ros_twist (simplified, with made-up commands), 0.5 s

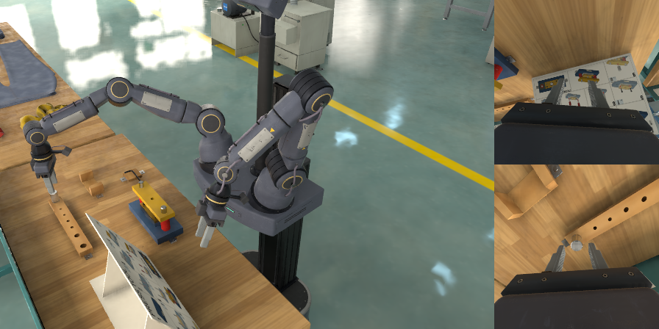R 607 -444 99, -1 1 -100, 52 85 0, 45. L 400 198 181, 42 0 -91, 37 91 17, 46. Base. Camera 911 948 1087, -55 -60 -58, -75 66 2

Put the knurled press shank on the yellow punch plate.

right_twist: {linear: {x: 0.004, y: -0.004, z: 0.001}, angular: {x: 0.00, y: 0.00, z: 0.02}}
right_gripper: {position: 0.045}
left_twist: {linear: {x: 0.000, y: 0.000, z: 0.000}, angular: {x: 0.00, y: 0.00, z: 0.00}}
left_gripper: {position: 0.046}
cmd_vel: {linear: {x: 0.000, y: 0.000}, angular: {z: 0.000}}
